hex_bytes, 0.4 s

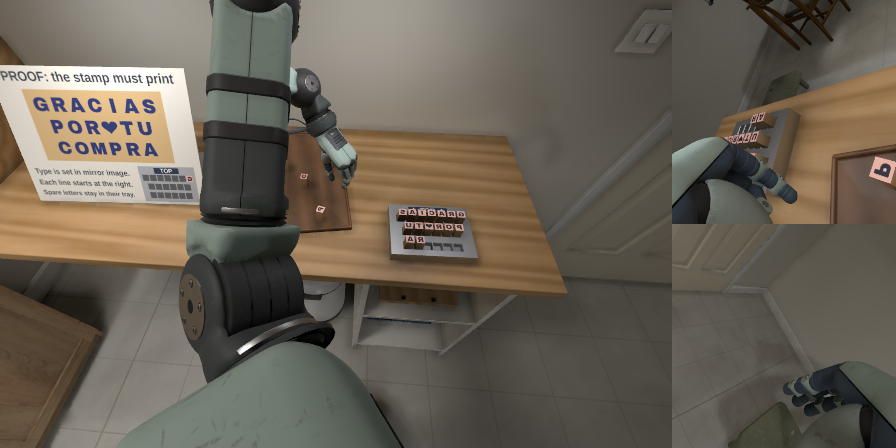R 472 377 -178, 0 100 0, 98 0 20, 81, tips 13 -10 103, 18 89 104, 3 90 105, -11 90 102. L 4 490 470, 2 100 1, -75 1 66, 12, tips 13 -21 105, 13 -57 105, 5 -36 62, -8 -34 55. Base. Head 58 54. Camera 580, 0 81 58, 100 0 0

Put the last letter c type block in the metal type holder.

800800800800800800000800800800800800800800800800800800800879BCC8677CF8232FBD76800800800800800800800800800800800800800800800800800
